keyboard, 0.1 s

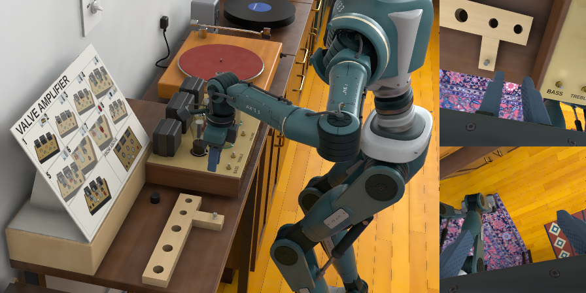R 412 776 2104, 0 100 0, 41 0 91, 110. L 25 937 1342, -7 100 3, 23 -1 97, 24. Base. Camera 1848, 2 55 83, 100 -4 0

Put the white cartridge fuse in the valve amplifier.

L> d2 f18 s13 l1
